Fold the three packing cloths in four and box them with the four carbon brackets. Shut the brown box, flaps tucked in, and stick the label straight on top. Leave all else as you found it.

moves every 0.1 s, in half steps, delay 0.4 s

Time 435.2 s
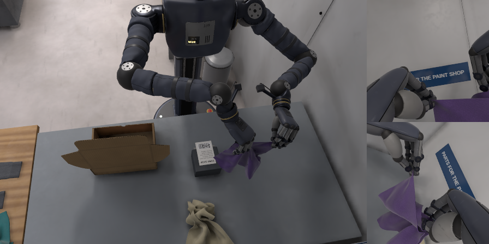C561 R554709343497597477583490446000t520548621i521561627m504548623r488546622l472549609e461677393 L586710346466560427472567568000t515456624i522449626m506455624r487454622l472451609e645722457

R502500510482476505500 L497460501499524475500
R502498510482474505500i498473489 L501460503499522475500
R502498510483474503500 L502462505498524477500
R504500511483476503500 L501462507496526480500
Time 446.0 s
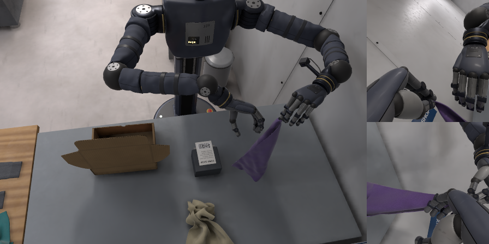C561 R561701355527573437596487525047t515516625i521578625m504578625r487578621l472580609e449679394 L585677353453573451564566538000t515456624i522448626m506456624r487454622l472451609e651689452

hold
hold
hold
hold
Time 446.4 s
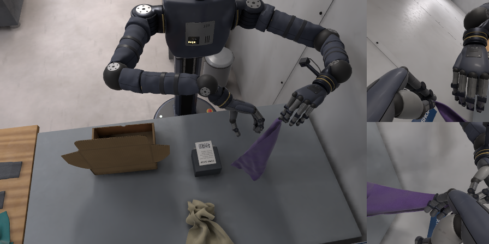C561 R561701355527573437596487525047t515516625i521578625m504578625r487578621l472580609e449679394 L585677353453573451564566538000t515456624i522448626m506456624r487454622l472451609e651689452

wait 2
R497504505497500501500t500505500i500496500m500495500r500495500l501495500 L500498500500496500500
R496512509493500501500 L498496499500492500500
R492520516489500499500i500496500 L498492499501488498500
R489526522485498499500t500507499i500497500l500499500 L499488497500484500500
R486530524480498499500t500501500i500499500 L499484497500480500500
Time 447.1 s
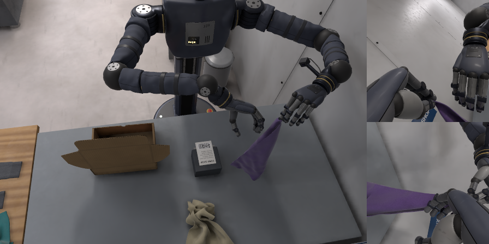C561 R561701355527573437596487525047t515516625i521578625m504578625r487578621l472580609e449679394 L585677353453573451564566538000t515456624i522448626m506456624r487454622l472451609e651689452

R487534527479498498500 L499484497500478500500
R488538530479498498500 L499484497500478500500
R490540531478498500500 L497486496500476500500
R490540529478498500500 L497486496500476500500
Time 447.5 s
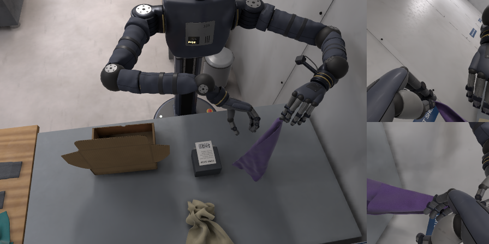C561 R559706358527567430596490527035t515523624i521573625m504573625r487573621l473575609e446681395 L585675353459574446560566545000t515456624i522448626m506456624r487454622l472451609e651687453

R496538527477498498500 L498486499500476500500
R503538526477498498500 L498488499500476500500
R508538524477498498500 L499488497500478500500
R514538520478498496500 L497490496500478500500
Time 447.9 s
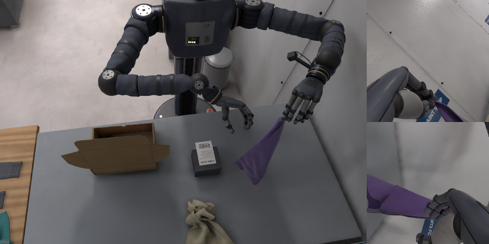C561 R557713363528556422595493530036t515521625i521573625m504573625r487573621l473575609e441690396 L585673352467574441553566553000t515456624i522448626m506456624r487454622l472451609e652681456

R522538519478498496500 L497490496500476500500
R527538518478498496500 L496492498498476499500
R531538515478500494500 L498490499498476499500
R532540516478500494500 L498492499500476500500
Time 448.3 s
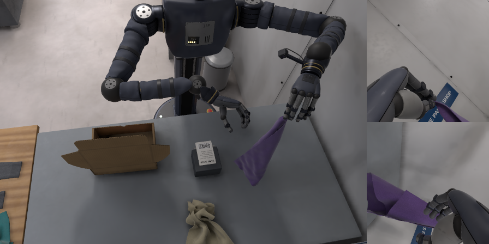C561 R558721369531540413595497532037t515521625i521573625m504573625r487573621l473575609e441702397 L585670351479574436542566562000t515456624i522448626m506456624r487454622l472451609e652677456

R534540517478498494500 L498492499500478500500
R531536515480498495500 L496494498500480500500
R527530513482498496500 L496494498500482500500e488486483
R520522510486500497500 L498496499500486500500
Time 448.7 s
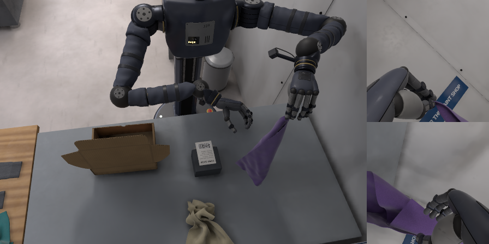C561 R564729372532524409594498533037t515521625i521573625m504573625r487573621l473575609e445717400 L585668350491573433531566568000t515456624i522448626m506456624r487454622l472451609e651676454

R513516506490500497500 L500496500501490498500
R506508505 L500498500501494498500
R502504501
hold
